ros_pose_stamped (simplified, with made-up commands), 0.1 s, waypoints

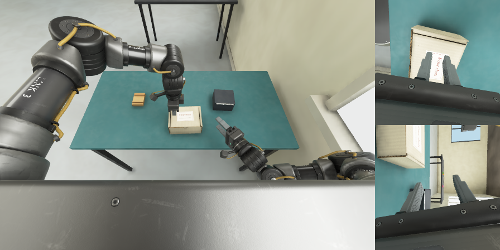R 442 -146 157, 85 52 -13, 3 21 98, 60. L 527 66 140, 4 5 -100, 100 3 4, 22. Base. Head 0 60. Camera 116 0 715, 50 0 -87, 0 -100 0
right_pose: {position: {x: 0.4418, y: -0.1459, z: 0.1570}, orientation: {x: 0.313, y: 0.684, z: 0.547, w: 0.367}}
right_gripper: {position: 0.0600}
left_pose: {position: {x: 0.5271, y: 0.0658, z: 0.1403}, orientation: {x: -0.696, y: -0.717, z: -0.032, w: 0.003}}
left_gripper: {position: 0.0224}
base: {forward: 0.0000, left: 0.0000, turn_left: 0.000}
head: {pan: -0.001, tilt: 1.052}

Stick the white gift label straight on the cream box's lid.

right_pose: {position: {x: 0.4421, y: -0.1463, z: 0.1567}, orientation: {x: 0.313, y: 0.684, z: 0.545, w: 0.371}}
left_pose: {position: {x: 0.5209, y: 0.1444, z: 0.1638}, orientation: {x: -0.697, y: -0.716, z: -0.029, w: 0.006}}
left_gripper: {position: 0.0596}
base: {forward: -0.0001, left: 0.0000, turn_left: 0.000}
head: {pan: 0.004, tilt: 1.047}
